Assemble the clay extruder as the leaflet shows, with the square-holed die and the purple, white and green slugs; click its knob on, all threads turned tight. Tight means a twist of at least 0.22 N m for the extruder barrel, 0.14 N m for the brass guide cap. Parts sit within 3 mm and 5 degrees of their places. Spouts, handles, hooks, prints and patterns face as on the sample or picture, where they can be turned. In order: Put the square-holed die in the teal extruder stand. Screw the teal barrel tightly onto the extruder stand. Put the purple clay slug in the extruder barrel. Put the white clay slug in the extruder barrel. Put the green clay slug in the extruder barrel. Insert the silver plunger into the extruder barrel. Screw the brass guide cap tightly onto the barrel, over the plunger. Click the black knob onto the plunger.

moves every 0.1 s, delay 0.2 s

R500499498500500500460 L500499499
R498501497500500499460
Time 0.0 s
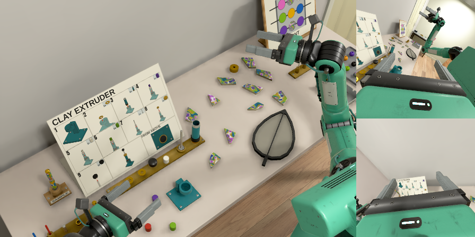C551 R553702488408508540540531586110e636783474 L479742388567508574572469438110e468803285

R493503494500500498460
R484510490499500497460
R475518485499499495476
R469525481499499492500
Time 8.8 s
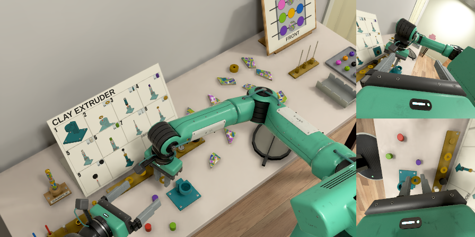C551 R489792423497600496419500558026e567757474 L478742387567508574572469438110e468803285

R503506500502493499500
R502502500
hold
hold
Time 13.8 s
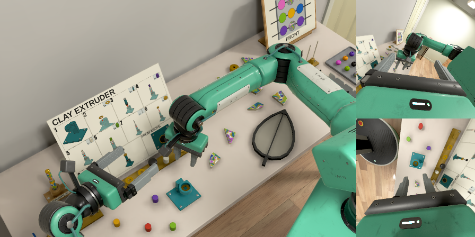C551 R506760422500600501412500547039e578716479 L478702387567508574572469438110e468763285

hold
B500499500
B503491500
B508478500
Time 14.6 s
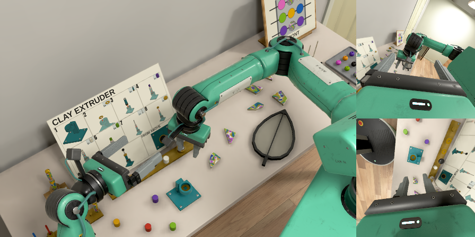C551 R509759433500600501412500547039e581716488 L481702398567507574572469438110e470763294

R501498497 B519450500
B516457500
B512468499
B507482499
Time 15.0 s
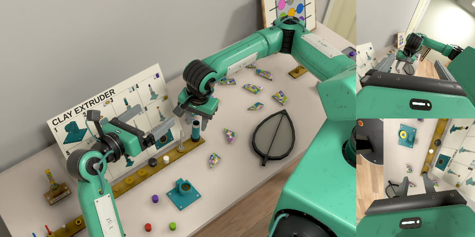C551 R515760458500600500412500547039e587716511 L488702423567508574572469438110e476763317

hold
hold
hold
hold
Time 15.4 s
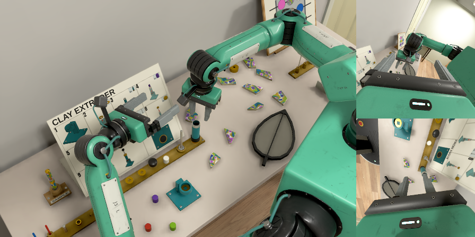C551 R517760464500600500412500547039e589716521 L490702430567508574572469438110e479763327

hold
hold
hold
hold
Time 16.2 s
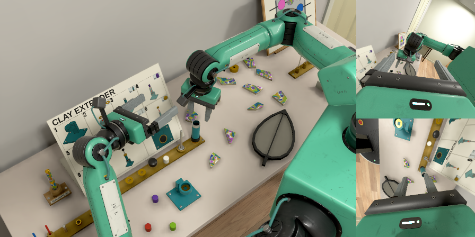C551 R517759465500600501411500545045e590716521 L489701429566510574573469439110e478762327

R499528527500485500500 L473490489492491512500
R499536524500484500500 L469494487491490513500
R500538518500484500500 L467498486490490513500
R500534512500486501500 L466500485490490512500
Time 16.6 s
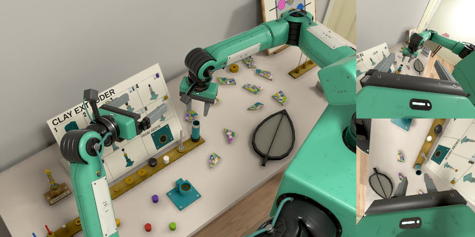C551 R516766474500600500405500531045e596717522 L481697426556524579582475449110e470752322

R501525505500490501500 L465502485489490512500
R501515502501494500500 L466505485489490512500
R501507500 L466508484488489511500
L467510484488489511500e495484490
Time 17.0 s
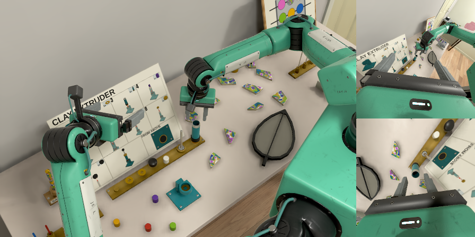C551 R516782480500600500400500510045e599722522 L463698419535548581594486468110e464739314

L471512486488491510500e496487493
L476515489489492508500
L484513492492494506500
L492509495495496504500
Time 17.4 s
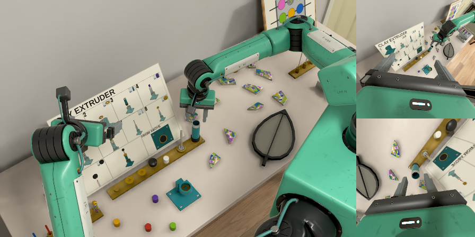C551 R516783480500600500400500508045e599723522 L449703413514565574599496484110e462732308

L498504498
hold
hold
hold
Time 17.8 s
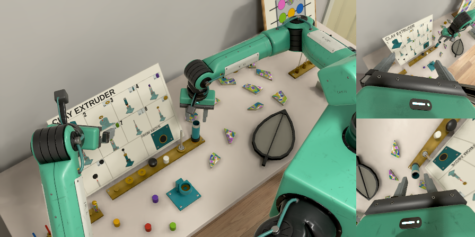C551 R516783480500600500400500509045e599723522 L445707411508570571599500489110e461730305

hold
hold
L503498500
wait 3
R502505502
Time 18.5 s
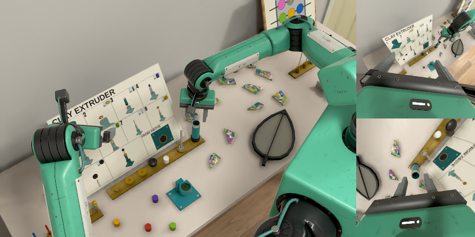C551 R516783480500600500400500509045e599723522 L446706411508570571599500489110e461730306

R502513504499499501500
R502524503
R502530501
R501526500
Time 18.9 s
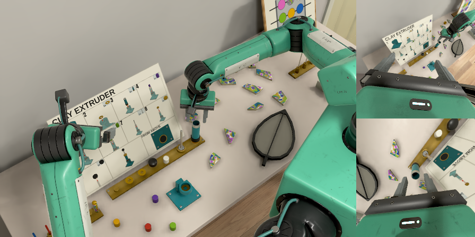C551 R516786481500600500400500508045e600724522 L446706411508570571599500489110e461730306

R501518499
R501509499
hold
R501499500
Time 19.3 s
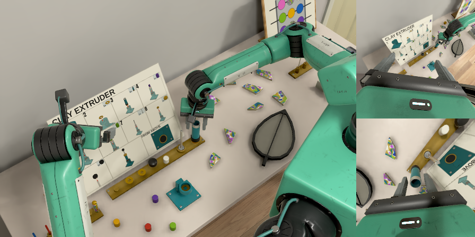C551 R516796482500600499400500508045e600729520 L446706411508570571599500489110e461730306

hold
R501499500500500500460
R501499500500500500460
R501499500500500500465
hold
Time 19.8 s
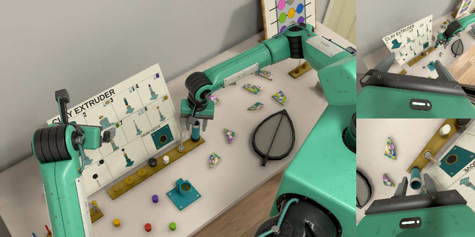C551 R516798481500600499400500508035e601729520 L446706411508570571599500489110e461730306

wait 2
R501493500
R501485499
R501473499500497500500
R500461498500493500500
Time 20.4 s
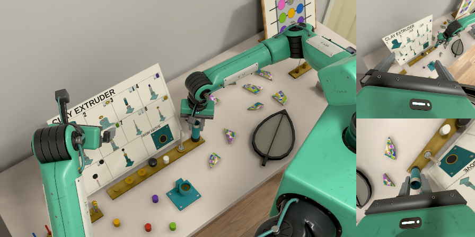C551 R516798481500600499400500508028e601729521 L446706411508570571599500489110e461730306

R500452495500488500500
R499450490501484500500
R498452482501483500500
R496456473500483500500
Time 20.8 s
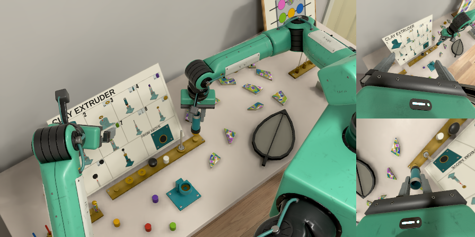C551 R516785481500600499400500500028e600722522 L446706411508570571599500489110e461730306

R495467463500482500500
R494479455500482500500
R493493451500483500500
R492504450500483500500
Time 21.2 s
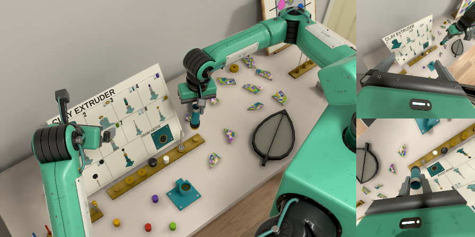C551 R515765472499600500403499475028e591715522 L446706411508570571599500489110e461730306

R493514451500483500500
R493520453499483500500
R495524460499484500500
R496524468500486500500
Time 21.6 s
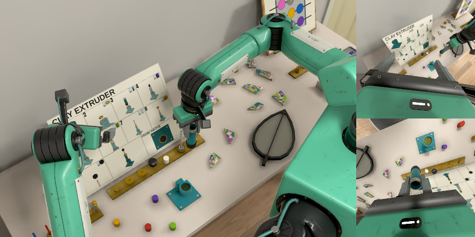C551 R511765448500600500415500447028e576716514 L446706411508570571599500489110e461730306

R498519479500490500500
R500513489500494501500
R501506496500497501500
hold
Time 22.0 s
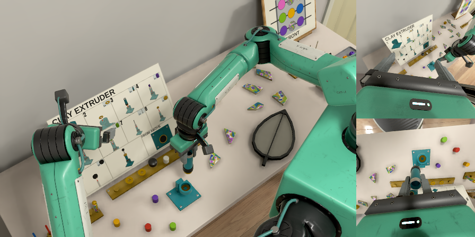C551 R508774434501600500427500432028e567722506 L446706411508570571599500489110e461730306

hold
hold
hold
hold
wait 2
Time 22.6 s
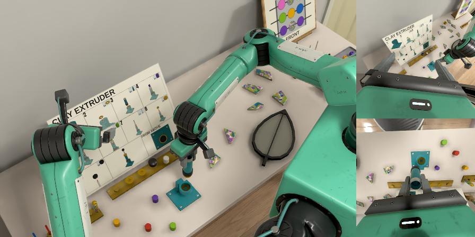C551 R508777432500600500430500429028e566723505 L446706411508570571599500489110e461730306

hold
R502500501
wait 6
R500499495
R499500489
R498502482
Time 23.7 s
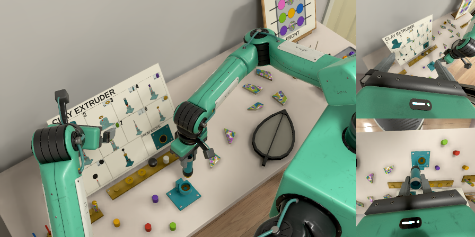C551 R508777433500600500430500429028e566723505 L446706411508570571599500489110e461730306

R497505479499500500500
R498508485
R500511494
R502511499
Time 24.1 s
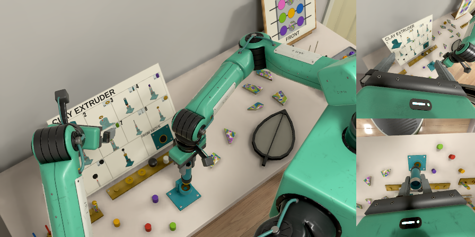C551 R507778426500600499430500429028e562724501 L446706411508570571599500489110e461730306

R502508500
R501504500
hold
hold
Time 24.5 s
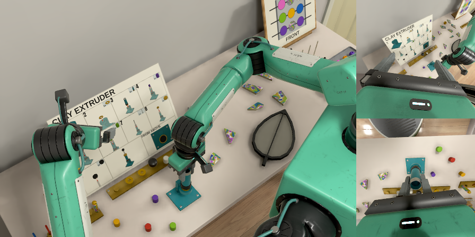C551 R507783424500600499430499429028e562727500 L446706411508570571599500489110e461730306

hold
R502499500500503501500
R502499500500509501500
R502499500500527501500
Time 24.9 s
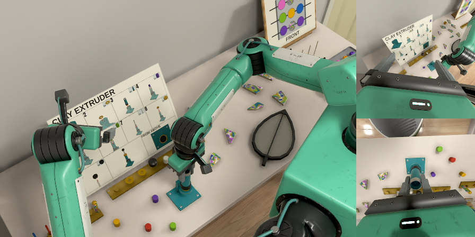C551 R507783424500600499430500429028e561727499 L446706411508570571599500489110e461730306

R502499500499545500500
R501499500499553500500
R501499500499554501500
R501499500499554501500
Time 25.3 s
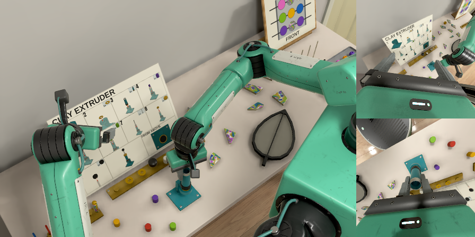C551 R507783424500600500405500470028e562730499 L446706411508570571599500489110e461730306

R501499500499555501500
R501499500499554501500
R501499500499554501500
R501499500499554500500e503512495
